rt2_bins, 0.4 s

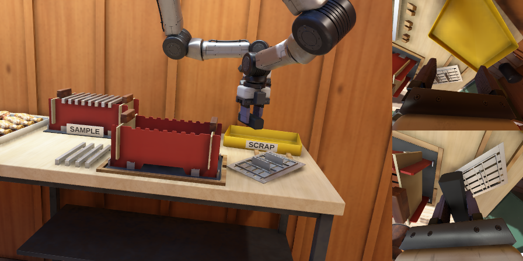R 313 -5 1005, 3 4 -100, 100 8 3, 34. L 429 203 1049, 1 1 -100, 100 0 1, 81. Base. Camera -192 -949 1219, 31 92 -25, 95 -30 7

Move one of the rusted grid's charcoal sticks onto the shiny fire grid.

0 203 122 90 130 124 180 180 128 128 128 128 128 128 34 128 128 128
